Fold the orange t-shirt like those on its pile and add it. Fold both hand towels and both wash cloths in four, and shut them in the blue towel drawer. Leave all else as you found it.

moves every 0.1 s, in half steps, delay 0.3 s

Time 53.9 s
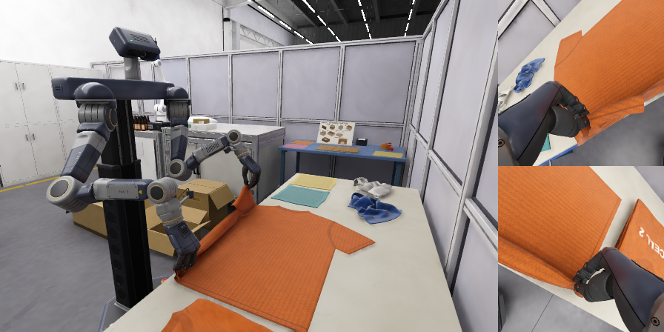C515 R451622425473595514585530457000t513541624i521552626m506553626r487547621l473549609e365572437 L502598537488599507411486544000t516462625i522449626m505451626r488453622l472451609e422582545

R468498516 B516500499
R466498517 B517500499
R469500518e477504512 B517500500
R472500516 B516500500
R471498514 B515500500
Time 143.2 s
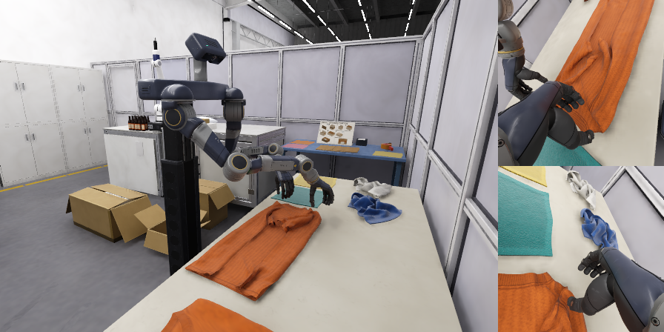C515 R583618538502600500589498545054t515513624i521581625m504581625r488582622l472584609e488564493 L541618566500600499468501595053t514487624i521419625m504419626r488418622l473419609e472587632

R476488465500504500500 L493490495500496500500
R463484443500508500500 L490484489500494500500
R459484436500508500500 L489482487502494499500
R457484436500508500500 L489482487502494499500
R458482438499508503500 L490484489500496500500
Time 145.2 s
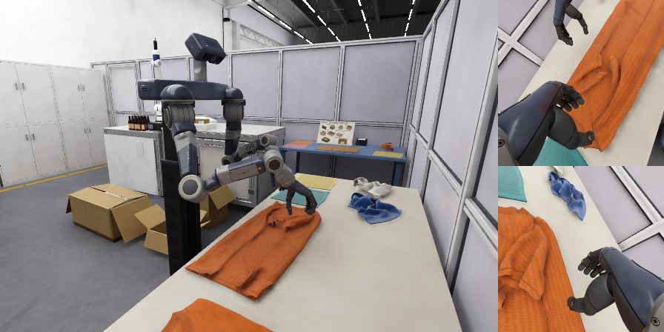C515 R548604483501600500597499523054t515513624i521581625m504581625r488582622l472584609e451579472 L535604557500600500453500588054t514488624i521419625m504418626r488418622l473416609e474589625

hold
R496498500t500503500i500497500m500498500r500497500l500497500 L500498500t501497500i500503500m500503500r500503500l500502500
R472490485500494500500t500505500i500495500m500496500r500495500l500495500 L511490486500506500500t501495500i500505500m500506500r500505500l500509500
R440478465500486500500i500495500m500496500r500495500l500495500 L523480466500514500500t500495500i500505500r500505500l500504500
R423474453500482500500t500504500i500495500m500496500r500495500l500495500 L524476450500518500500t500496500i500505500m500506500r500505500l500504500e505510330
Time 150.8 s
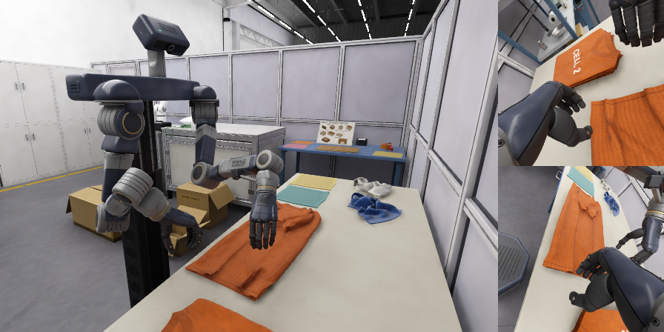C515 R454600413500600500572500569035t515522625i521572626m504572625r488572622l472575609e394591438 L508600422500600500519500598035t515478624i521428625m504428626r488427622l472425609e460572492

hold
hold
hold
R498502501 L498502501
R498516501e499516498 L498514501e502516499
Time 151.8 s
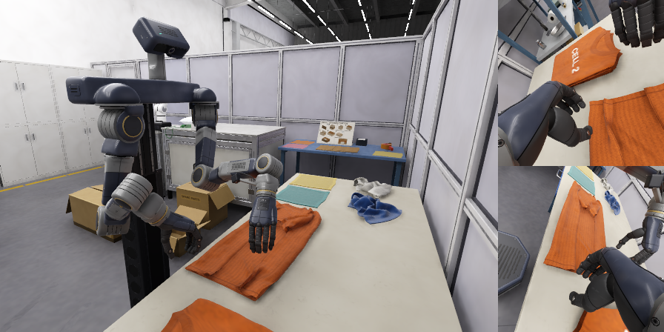C515 R453606412501600500573500569035t515522625i521572626m504572625r488572622l472575609e394597438 L508605422500600500519500598035t515478624i521428625m504428626r488427622l472425609e459578492

hold
hold
hold
hold
R499500503
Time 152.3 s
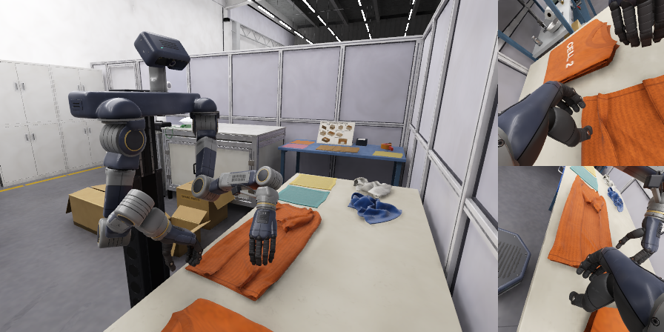C515 R453613412500600500572500569035t515522625i521572626m504572625r488572622l472575609e394603438 L508613422500600500519500598035t515478624i521428625m504428626r488427622l472425609e459584491

hold
Re480496486
Re462488472
Re454484465
Re449478460
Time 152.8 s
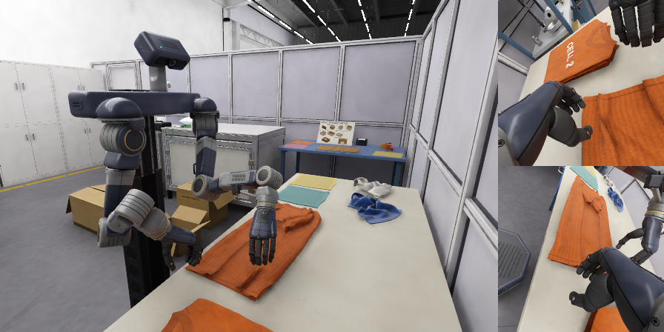C515 R454613412501600500572500569035t515522625i521572626m504572625r488572622l472575609e392603437 L508613422500600500519500598035t515478624i521428625m504428626r488427622l472425609e459584491

Re447472455
Re446466453
Re447462450
Re448456448
Re451450446
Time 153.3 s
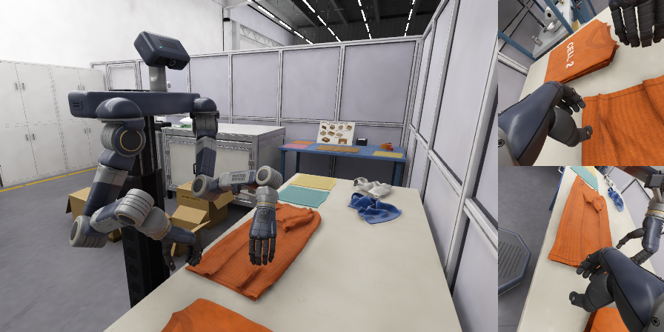C515 R453613412500600500572500569035t515522625i521572626m504572625r488572622l472575609e378596426 L508613422500600500519500598035t515478624i521428625m504428626r488427622l472425609e460584491

Re456444446
Re461440448
Re465436448
Re472432447
Re477430449
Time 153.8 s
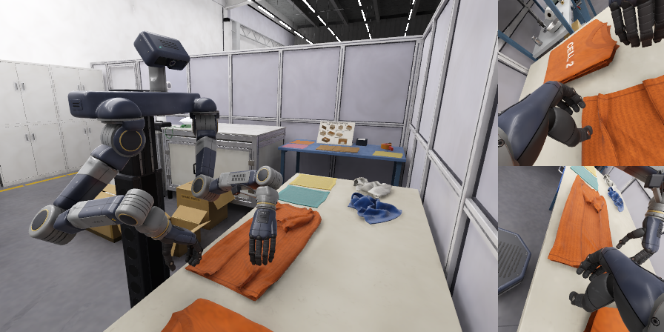C515 R453613412500600500572500569035t515522625i521572626m504572625r488572622l472575609e366582411 L508613422500600500519500598035t515478624i521428625m504428626r488427622l472425609e460584491

Re483428452
Re490424453
R500500509e498424454 L498498501
R509500536502496499500e514446460 L495500489500506500500
R520502564502490499500e529484468 L491502478498512501500
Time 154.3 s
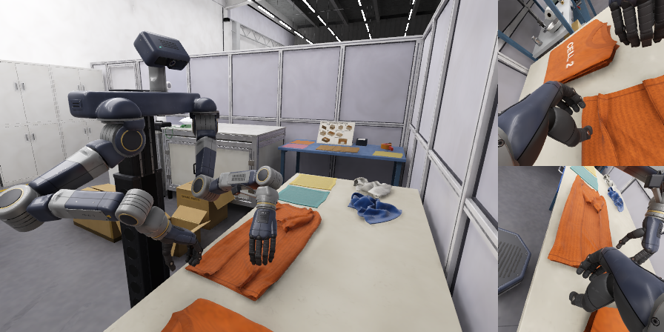C515 R453613412500600500573500569035t515522625i521572626m504572625r488572622l472575609e360562397 L508613422500600500519500598035t515478624i521428625m504428626r488427622l472425609e460584491

R522506572499488498500e538508477 L491508473498514501500
R520510568501490497500 L491512473498516501500
R516514559502490499500 L490514476497516499500
R512520552502490499500 L491520478497514499500
R510530547500492500500 L491530478498510501500
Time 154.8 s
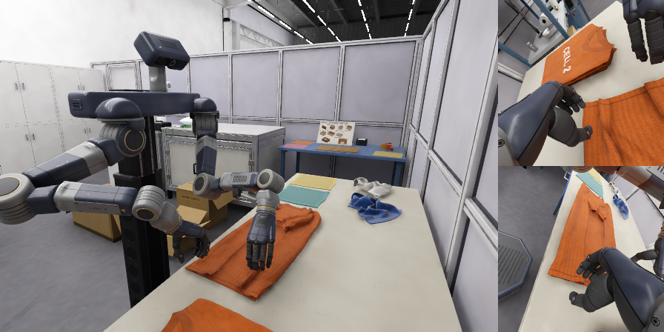C515 R457614425501600500568499574035t515522625i521572626m504572625r488572622l472575609e366556389 L507614416499600500528500596035t515478624i521428625m504428626r488427622l472425609e461582489

R507542537 L494542478
R504552522 L496552488499502498500
R500556509 L499554498
R499540503 L499540503
R499520503 L497520504498500501500
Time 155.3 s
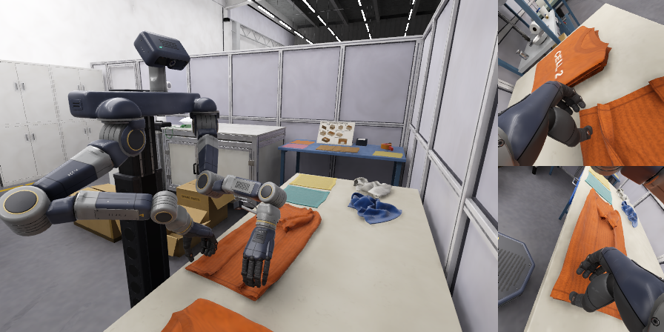C515 R461625437500600501563499578035t515522625i521572626m504572625r488572622l472575609e374564388 L505625409499600499537501593035t515478624i521428625m504428626r488427622l472425609e465580488

R499510503 L499512503
R498512501 L499512503
hold
Ri501501500
R499512498502498499500t501501500
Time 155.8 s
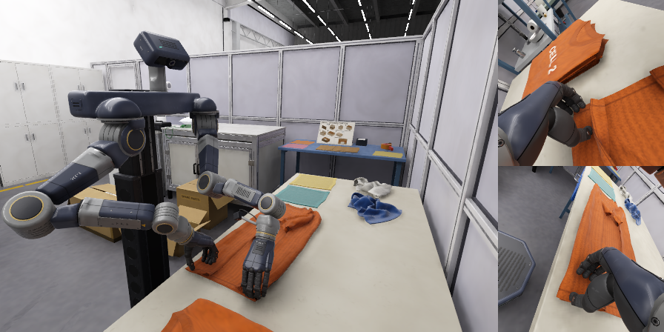C515 R461630437501600501563499578036t514521624i521571626m504572625r488572622l472575609e375566390 L505630409499600498537502593035t515479624i521428625m504428625r488427622l472425609e466580489

hold
Rm500500501
R500512500t501504500i500496500m500496501r500495500l500495500 Lt500496500i500504500m500504500r500505500l500503500
Rt500504500i500495500m500495500 Lt500495500i500505500l500504500
Rt500501500i500495500m500494500r500494500l500495500 Li500505500m500505500r500506500l500505500
Rt500499500i500494500m500494500r500494500l500495500 Lt500495500i500505500m500504500r500506500l500505500
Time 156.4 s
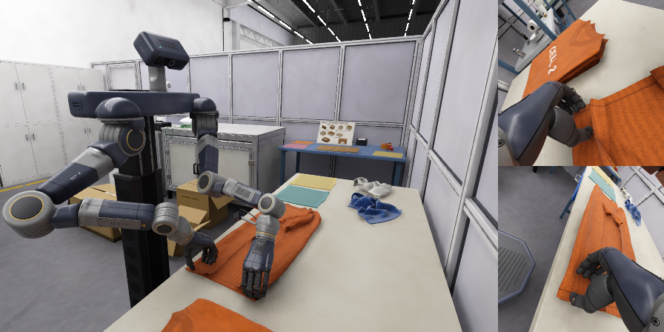C515 R461630437501600501562498578036t515521624i521572625m504572625r488572622l472574609e375566390 L505630409499600498537502593035t515479624i521429625m504429625r488427622l472425609e466580489

Ri500494500m500495500r500494500l500495500 Li500505500m500504500r500506500l500505500
Ri500494500m500494500r500494500l500495500 Lt500495500i500506500m500504500r500506500l500505500
Ri500494500m500494500r500494500l501495500 Lt501495500i500506500m500504501r500506500l500506500
Ri500493500m500494500r500494500l501495500 Lt501494500i500506500m500504501r500506500l500506500
Ri500493499m500494499r500494500l500495500 L498512505t501494500i500506500m500504501r500506500l500506500
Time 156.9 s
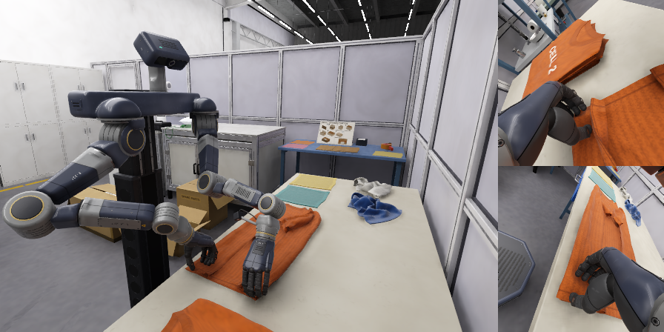C515 R461630438501600501562498578029t515520624i521564626m504564625r488562622l472566609e375566390 L505630409499600498537502593024t514475624i521436626m504436625r488437622l472433609e466580488

Ri500492499m500494499r500494500l500495500 Lt500494500i500507500m500505500r500506500l500506500
Ri500493499m500495500r500494500l500495500 Lt500493500i500507500m500505500r500506499l500506500
Ri500494499m500495500r500494499l500495500 L498512505t500493499i500508499m500505500r500506499l500506500
Ri500494499m500495500r500494499l500495500 Lt501497499i500509498m500505500r500506500l501506500
Ri500495499m500495500l500495500 Lm500505500l501506500
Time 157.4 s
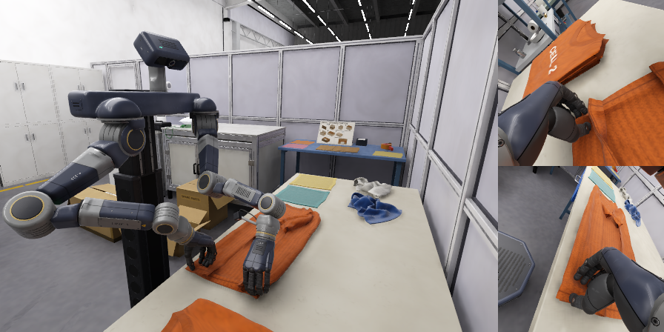C515 R461630438501600501562498578021t515519624i521556626m504556625r488553622l472558609e375567390 L505630409499600497537503593012t514470625i521444626m504443625r488446622l472442610e466580489

Ri499495499m500495500r500498500l500495500 Li500503499m500505500
Rt500505501i499498500m500499500 Lm500505500
Rt501519497i499493497m501497498 Lt501495499i500502499m499500500
Rt503533491i498485494m501492496 Lt502481495i499509497m500503498
Rt505542483i498480490m501488494 Lt504467488i498516493m500507496
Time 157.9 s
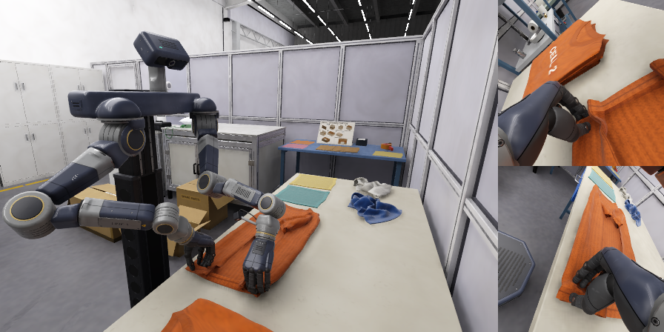C515 R461630438501600501562498578015t515520624i521550625m504549626r487547621l472550609e375567390 L505630409499600497537503593006t514471625i521450626m504449625r487453622l473451610e466580488

Rt505536485 Lt506458481i497520490m501510495
Rt505537485i496483491m501489495 Li497521489
Rt505537484i497482490 Lt506460481
Rt505537483 Li497522489m501511495
Rt505538483 Lt506461480
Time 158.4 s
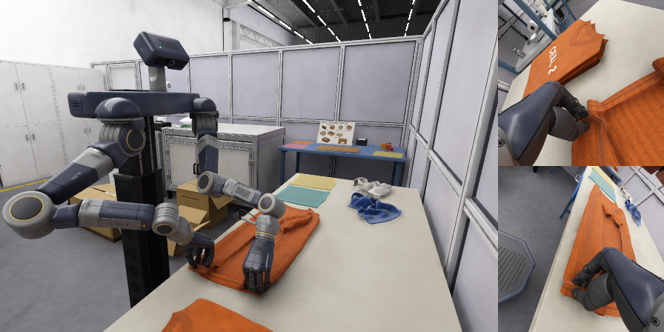C515 R461630437501600501562498578002t514530623i521545624m505547625r487547622l472549609e375566390 L505630409499600498537503593001t514467625i521451625m504451625r487452622l473451610e466580489

Lt506460480
hold
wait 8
R504490503 L502492508
R505470506 L506470513
R508456512 L507456514m503511494
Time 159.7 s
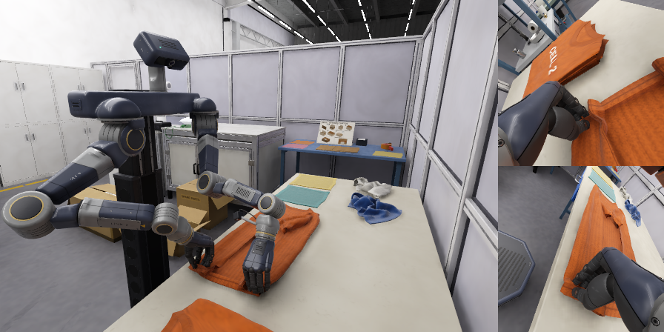C515 R461630437502600501562498578001t514530624i521546624m503547625r487547622l472549609e375566390 L505630409499600497537503593001t514467625i521451625m502451625r487452622l473451610e466580489

R507450519 L506450517
R507452523 L509452522m503512494
R511458522 L511458523e499492494
R507476514 L507474514
R503492505 Lt506459480
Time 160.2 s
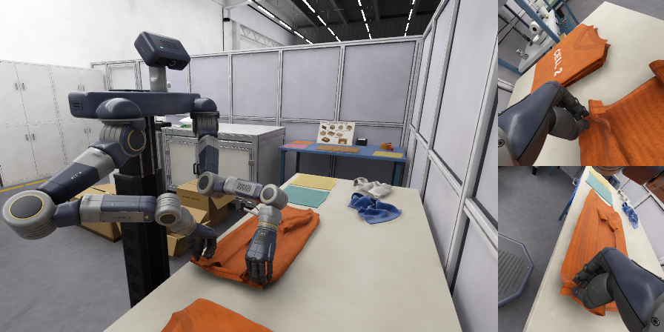C515 R463621440501600502562498578000t514532624i521547624m502547626r487547622l472549609e378565387 L507621412499600498537502593001t514466625i521451625m504451626r487452622l473451610e465580488

hold
hold
hold
hold
hold
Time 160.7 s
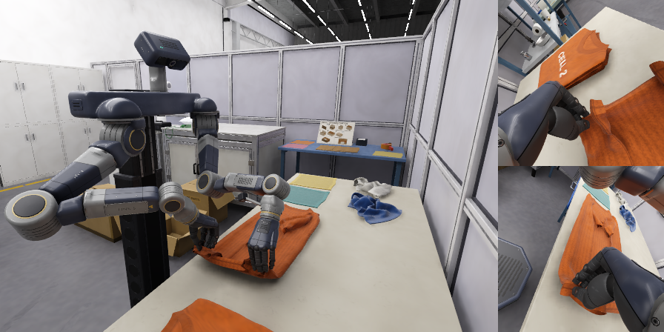C515 R464617442501600502562498578000t514532624i521547624m502547626r487547622l472549609e380565386 L508617414499600498537502593000t514466625i521451625m502451626r487452622l473451610e465580488

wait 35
Le515508513
L501498502e529516523
Le534516528
Le533514526
Le533510526
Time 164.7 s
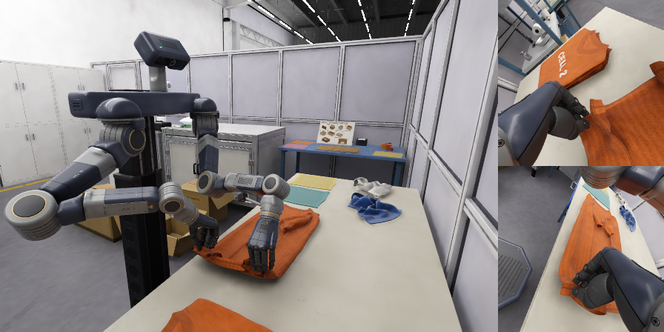C515 R464617442501600502562498578000t514532624i521547624m502548626r487547622l472549609e379565386 L508616414499600498537502593000t514466625i521450625m502451626r487452622l473451610e468581490

Le533508526
Le533506526
Le535504525
Le534502523
Le534498523
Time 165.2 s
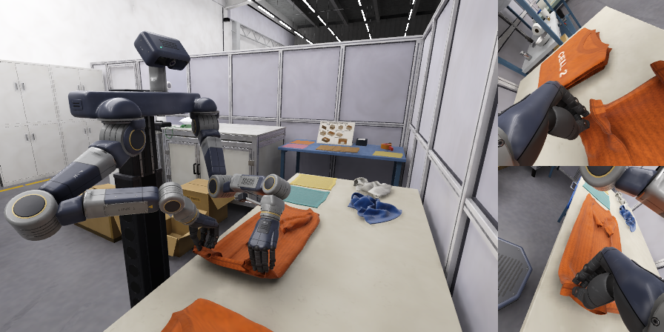C515 R464617442501600502562498578000t514532624i521547624m502548626r487547622l472549609e379565386 L508617414499600498537502593000t514466625i521450625m502451626r487452622l473451610e477584497

Le536496523
L499498503e536494523
Le536492523
Le537488520
Le537486520
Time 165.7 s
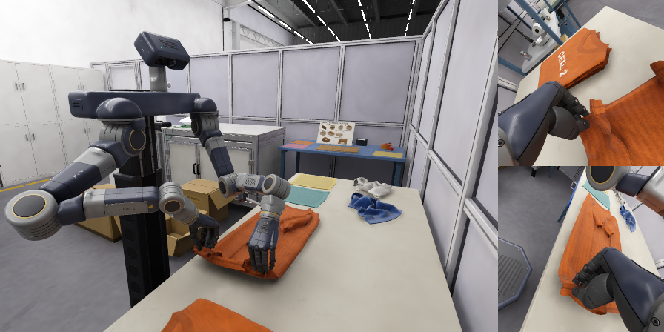C515 R464617442501600502562498578000t514532624i521547624m502548626r487547622l472549609e379565386 L508617414499600499537502593000t514466625i521450625m502451626r487452622l473451610e486584504

Le537484520
Le536480518
R504482512498500501500 L504482512e531484518
R511458523 L512456525498500501500e523490520
R519442533496500502500 L519442533496500502500
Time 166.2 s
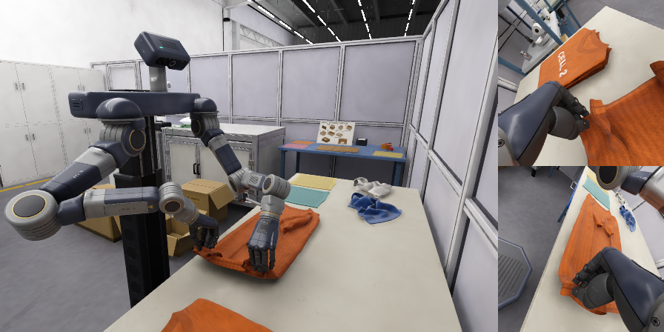C515 R464617442501600502562498578000t514532624i521547624m502548626r487547622l472549609e379565386 L508617414499600498537502593000t514466625i521450625m502451626r487452622l473451610e496580509

R520440537 L520438537496500502500
R520442537496500502500 L521442539496500502500
R520444537496500502500 L521444539496500502500
R521446539496500502500 L522446540497500504500
R521448543496500502500 L523448542497500504500
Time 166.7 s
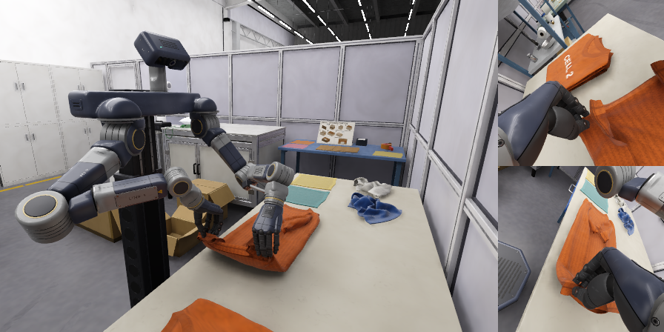C515 R468604448500600499562500578000t514532624i521547624m502548626r487547622l472549609e394563382 L512604421499600496537504593000t514466625i521450625m502451626r487452622l473451610e501579515

R524452544495500503500e601470493 L524450544496500502500
R526452543495500503500e602462499 L525450546495500503500
R527454545495500503500e602460508 L527452547495500503500
R526456548495500503500 L528454548495500503500
R527458551492500502500 L527456551493500504500
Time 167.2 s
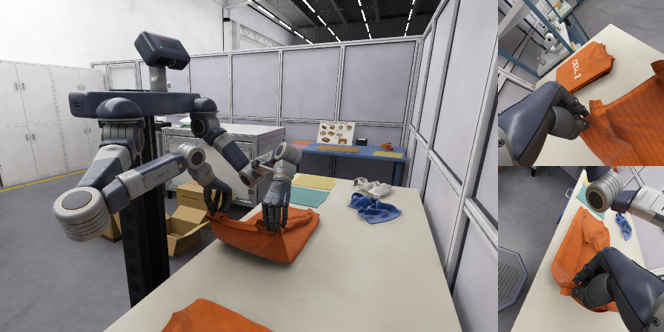C515 R474590459498600495562505578000t514532624i521547624m502548626r487547622l472549609e420557379 L519590432496600492537509593000t514466625i521450625m502451626r487452622l473451610e505578521

R527458551492500502500 L528460553493500504500
R519470539 L521470539
R507486519 L509486518
L497496504501502502500
R496500497
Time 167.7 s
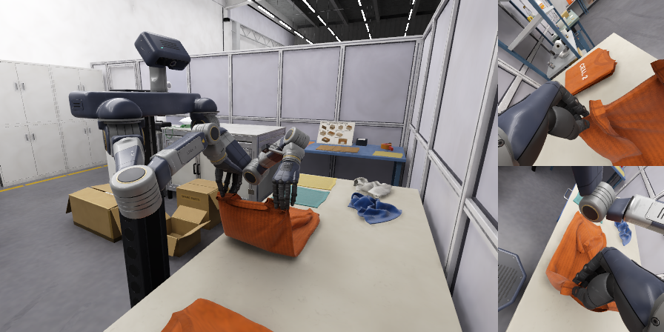C515 R482579471495599489562512578000t514532624i521547624m502548626r487547622l472549609e445546386 L527579445494599486536516592000t514466625i521450626m502451626r487452622l473451610e508576527

hold
L500500500
hold
B500501500
B501508500
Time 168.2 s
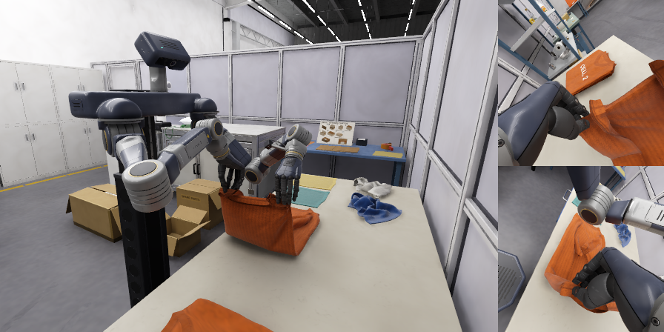C515 R483578472495599489562511578000t514532624i521547624m502548626r487547622l472549609e445546387 L527578446493599486537516592000t514466625i521450626m502451626r487452622l473451610e509576527

B502521500
B503534500
B504545500
B505554501
R500498504498500501500 B505560500
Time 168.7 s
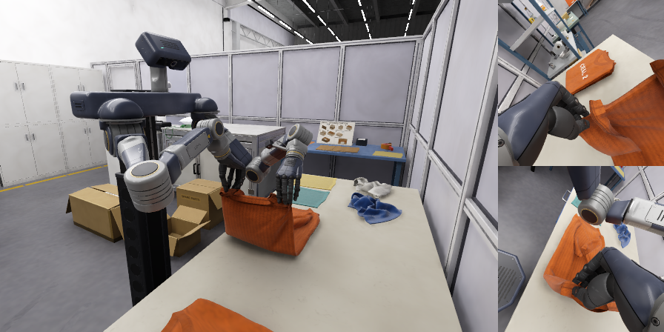C515 R485578476496599490562511578000t514532624i521547624m502548626r487547622l472549609e450546394 L529578449493599487537515592000t514466625i521450626m502451626r487452622l473451610e513576534

B505561500
B505558500
B505553500
R496500497 B505546500
B503535501
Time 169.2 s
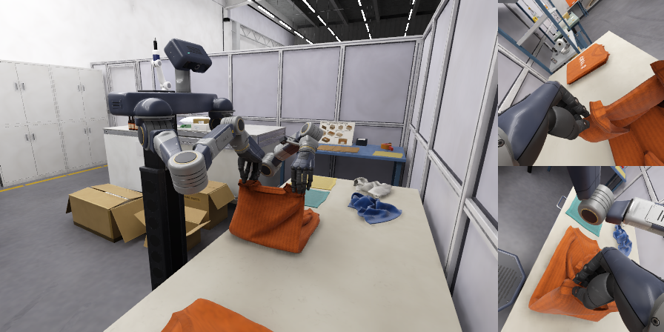C515 R502578504495599489562512578000t514532624i521547624m502548626r487547622l472549609e466546421 L546578477493599486537516592000t514466625i521450626m502451626r487452622l473451610e529576561

B502522501
B501509500
hold
hold
hold
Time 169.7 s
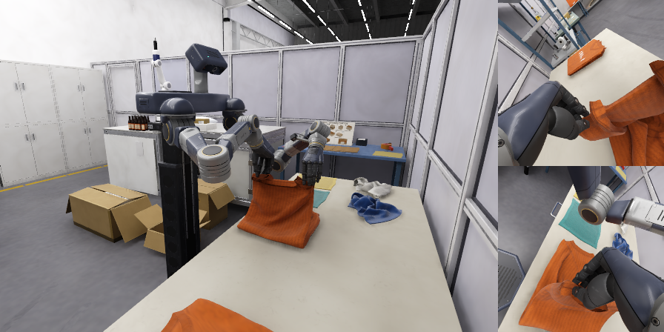C515 R512578521495599488562513578000t514532624i521547624m502548626r487547622l472549609e475546435 L557578495492599486536516592000t514466625i521450626m502451626r487452622l473451610e538576575

hold
hold
hold
hold
hold
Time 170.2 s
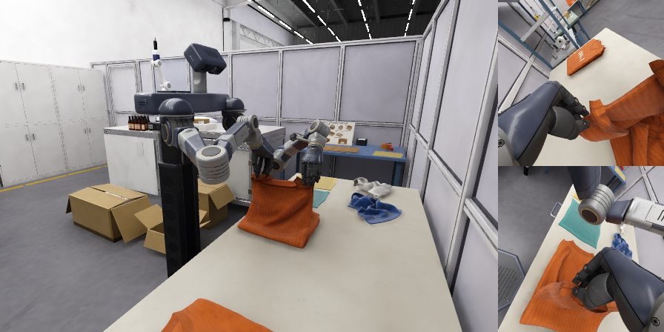C515 R512578520495599489562512578000t514532624i521547624m502548626r487547622l472549609e475546435 L556578494493599486537516592000t514466625i521450626m502451626r487452622l473451610e538576574

hold
hold
hold
R509514522495500503500 L509514522495500503500
R520528541491500504500 L519528544491500504500
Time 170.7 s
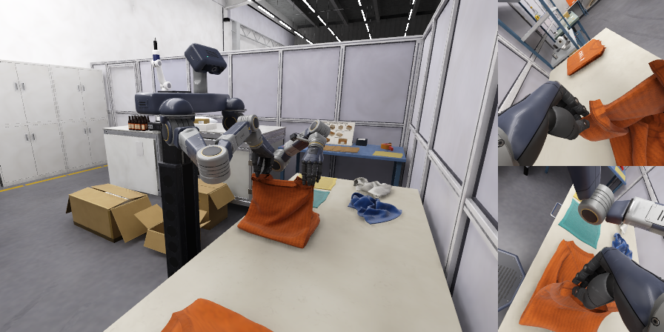C515 R512578520495599489562512578000t514532624i521547624m502548626r487547622l472549609e475546435 L556578494493599486537516592000t514466625i521450626m502451626r487452622l473451610e538576574

R526534549489500505500 L524534553489500505500
R524536548489500505500 L524536548489500505500
R520538546489500505500 L520538546489500505500
R519540540491502504500 L518540542489500505500
R518542536490502503500e536500547 L517542539489500505500
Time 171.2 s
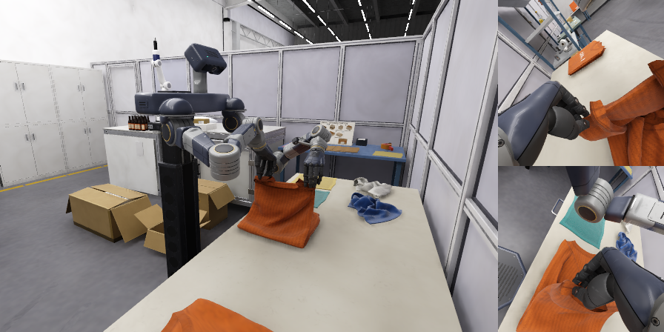C515 R516584528491598482561519577000t514532624i521547624m502547626r487547622l472549609e487545444 L561584502490597480536523591000t514466625i521450626m502451626r487452622l473451610e534582581

R518544536488500503500e534500548 L515544535489500505500
R517544534489500505500e531504549 L516544532489500505500
R516546532489500505500 L516546532489500505500
R515548531489500505500 L515548531489500505500
R514550529489500505500 L514550529489500505500
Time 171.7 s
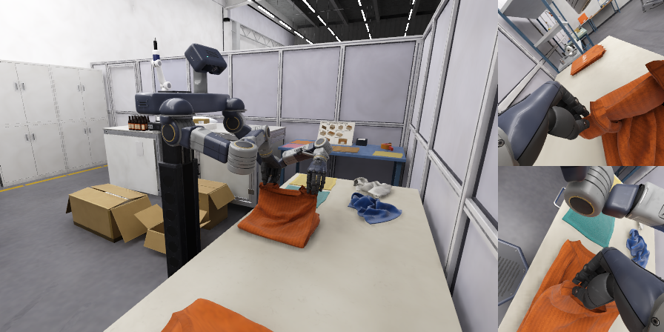C515 R522596538486595472560530574000t514532624i521547624m502547626r487547622l472549609e498545458 L566596512485594469534534587000t514465625i521450626m502451626r487452622l473451610e527588588

R513552527488500503500 L512552525489500505500
R512554525488500503500 L511554523489500505500
R511556523489500505500e512512548 L511556522489500505500
R510552520491500504500 L510554520489500505500
R503532512 L505534511
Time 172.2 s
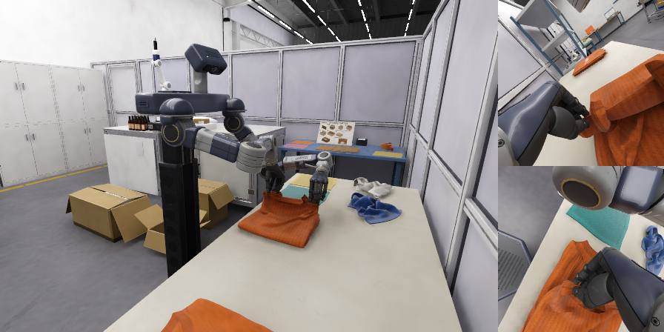C515 R526610546481590462559542569000t514533623i521547624m502547626r487547622l472549609e503550473 L570610520479589460532545583000t514465625i521449626m502451626r487452622l473451610e524591590

R499510503
R497500499499500498500
hold
hold
L498498501
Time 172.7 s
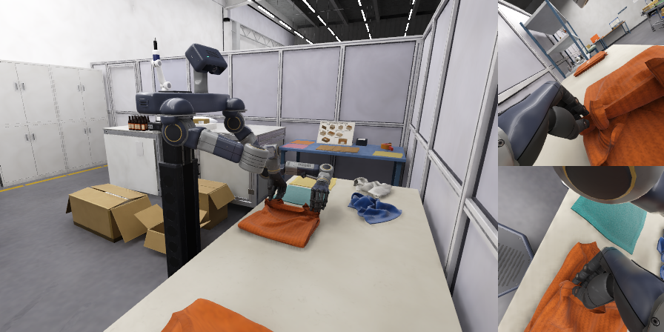C515 R528619549478588457557547567000t514533623i521547624m502547626r487547622l472549609e504551479 L572619523477586454531551580000t514465625i521449626m502451626r487452622l473451610e524591590

hold
R498498496
hold
hold
R497498499
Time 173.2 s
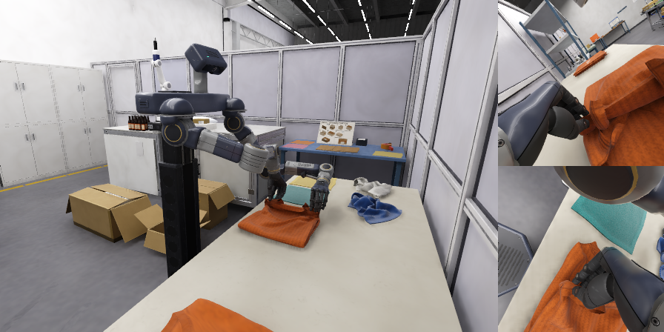C515 R528619549478587456557548567000t514533623i521547624m502547626r487547622l472549609e504551479 L572619523477586454531551580000t514465625i521449626m502451626r487452622l473451610e524591590

hold
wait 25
R500508504 L500506504
R503518510 L502512508
R503520512 L505514511
R503518510 L505512511
